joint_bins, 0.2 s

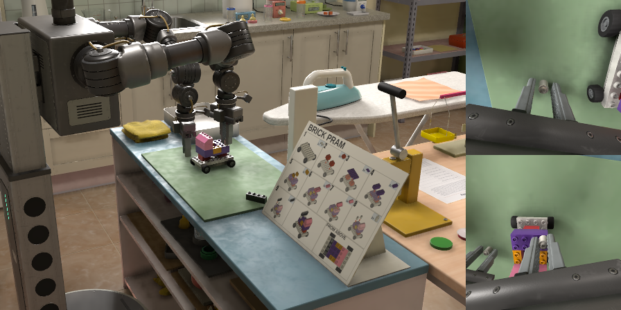R joints 98 5 -116 87 -65 9 -24, 536 -68 105, 0 0 -100, 27 -96 0, 14. L joints 91 7 -121 101 -59 -4 -12, 457 78 29, 0 -1 -100, -25 -97 1, 27. Torso joints 716. Base. Camera -427 -1751 842, 47 80 -38, 86 -51 0

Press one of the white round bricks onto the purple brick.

128 128 128 128 128 128 128 63 128 128 128 128 128 128 128 0 128 128 128 128
